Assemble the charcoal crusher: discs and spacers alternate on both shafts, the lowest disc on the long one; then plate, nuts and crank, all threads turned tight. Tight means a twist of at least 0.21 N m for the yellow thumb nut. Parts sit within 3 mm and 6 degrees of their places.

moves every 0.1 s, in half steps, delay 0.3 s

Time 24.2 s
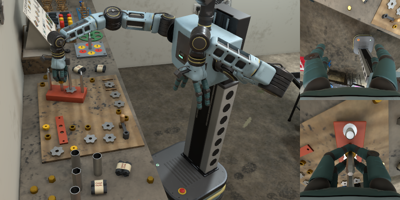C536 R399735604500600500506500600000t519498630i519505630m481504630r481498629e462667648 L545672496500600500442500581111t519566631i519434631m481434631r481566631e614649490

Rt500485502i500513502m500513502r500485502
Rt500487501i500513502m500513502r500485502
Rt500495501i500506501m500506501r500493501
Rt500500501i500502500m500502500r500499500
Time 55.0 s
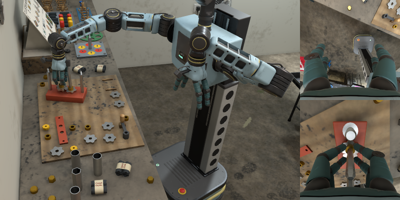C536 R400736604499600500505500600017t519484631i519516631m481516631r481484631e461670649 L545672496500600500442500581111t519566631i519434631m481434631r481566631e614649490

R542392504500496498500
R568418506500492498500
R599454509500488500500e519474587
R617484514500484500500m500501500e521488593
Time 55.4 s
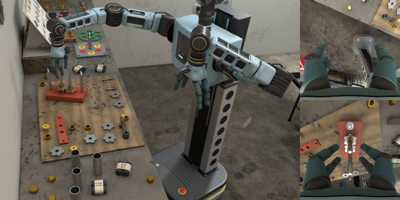C536 R401717604500600499505501600051t519466631i519533631m481533631r481467631e462664650 L545672496500600500442500581111t519566631i519434631m481434631r481566631e614649490

R627516513502484498500e523502587
R629538511500484498500e522514577
R623560510500484496500
R617574510500486498500
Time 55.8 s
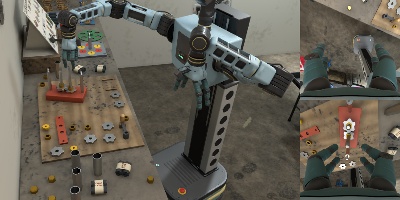C536 R416709606499600499498501600053t519465631i519534631m481534631r481465631e465659664 L545672496500600500442500581111t519566631i519434631m481434631r481566631e614649490

R611584510500486498500
R609588510500486498500
R607592508500486496500
R607592508500486496500
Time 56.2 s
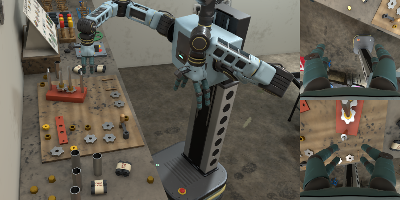C536 R436718607499600500489500599053t519465631i519534631m481534631r481465631e468662676 L545672496500600500442500581111t519566631i519434631m481434631r481566631e614649490

R603588509500488498500
R597582509500488498500
R577564508500490498500
R554546505
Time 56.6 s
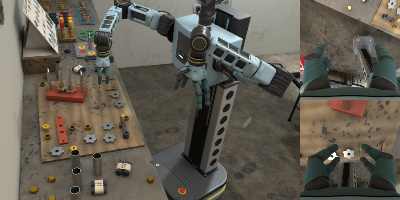C536 R454734609499600500481500598053t519465631i519534631m481534631r481465631e471667683 L545672496500600500442500581111t519566631i519434631m481434631r481566631e614649490

R530526502
hold
R506504502
hold
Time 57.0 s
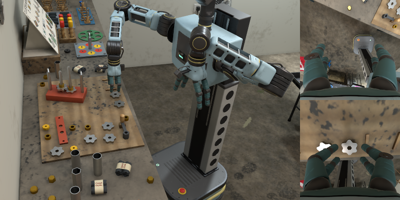C536 R466745610500600500476500597053t519465631i519534631m481534631r481465631e472671684 L545672496500600500442500581111t519566631i519434631m481434631r481566631e614649490

hold
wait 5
R500498500
hold
hold
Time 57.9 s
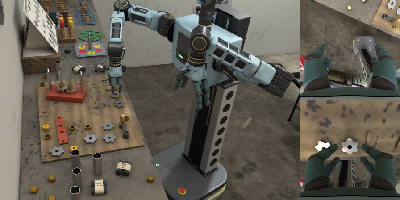C536 R467746610500600500476500597053t519465631i519534631m481534631r481465631e472671684 L545672496500600500442500581111t519566631i519434631m481434631r481566631e614649490

R500500502
hold
R500504502
R500524500500498500500
R500546500e491506484
R500556500500498502500e489506483
R500550500t500505500i500495500m500495500r500505500e489506485
R502532502e495504490
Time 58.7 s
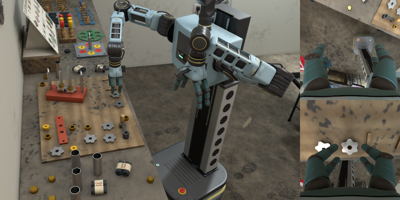C536 R467747610500600500476500597053t519465631i519534631m481534631r481465631e471671684 L545672496500600500442500581111t519566631i519434631m481434631r481566631e614649490

R502518502t500505500i500495500m500495500r500505500
Rt500505500i500495500m500499500r500499500
Rt500501500i500498500m500499500r500501500
Rt500505499i500491498m500490498r500510498
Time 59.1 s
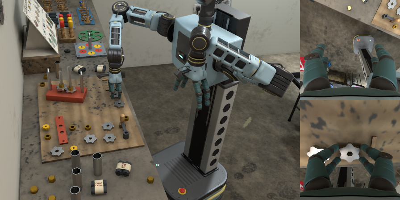C536 R466755610500600500475500597047t519469631i519531631m481532631r481468631e470672681 L545672496500600500442500581111t519566631i519434631m481434631r481566631e614649490

Rt500511497i500482495m500480495r500519496
Rt500516495i500476492m500474492r500524493
R502500500t500515496i500477493m500476493
hold
R498494500
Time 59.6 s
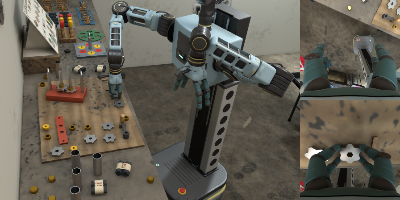C536 R466756610500600500475500597040t519472631i519528631m481529631r481470631e470672681 L545672496500600500442500581111t519566631i519434631m481434631r481566631e614649490

R484464499498502500500r500522494
R464428496498506500500
R444404495500508500500
R430396494500510500500
R421398492500512500500
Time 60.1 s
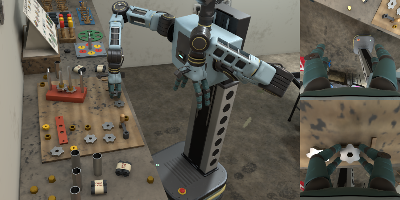C536 R465754610500600500476500597040t519472630i519528631m481529631r481471631e470672681 L545672496500600500442500581111t519566631i519434631m481434631r481566631e614649490

R419398490500514500500
R419400490500514500500
R417400492500512500500e488466471
R415404492500512500500
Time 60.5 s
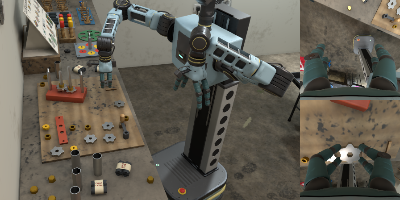C536 R453737609500600499482501598040t519472630i519528631m481529631r481471631e471669683 L545672496500600500442500581111t519566631i519434631m481434631r481566631e614649490

R413408491500514502500
R405420489500516502500
R399432489500516502500
R393450490500516502500
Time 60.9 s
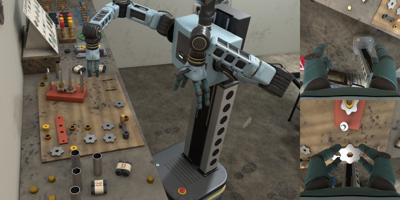C536 R439720607501600499489501599040t519472630i519528631m481529631r481471631e469664678 L545672496500600500442500581111t519566631i519434631m481434631r481566631e614649490

R395464490500516502500
R413480491502514502500
R440490493502510502500
R468498498
